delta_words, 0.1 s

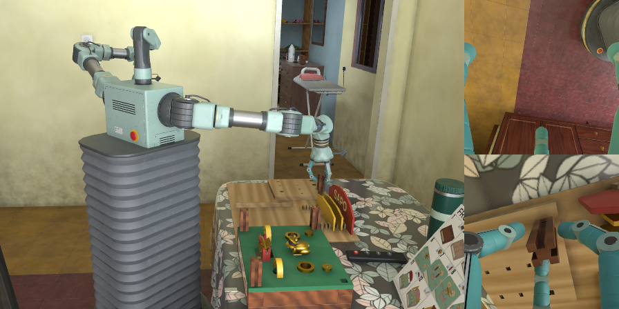R 399 639 1677, 11 99 5, -65 11 -75, 42, tips 0 -29 146, 25 14 147, -25 15 147. L -465 400 2140, 0 100 0, 73 0 -68, 142, tips 0 82 147, 71 -41 147, -71 -41 147. Base. Camera 737, 0 30 95, 100 -1 0

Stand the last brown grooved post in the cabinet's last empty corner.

R right 0 close 21t500512500i489494500m511494500 B500500500
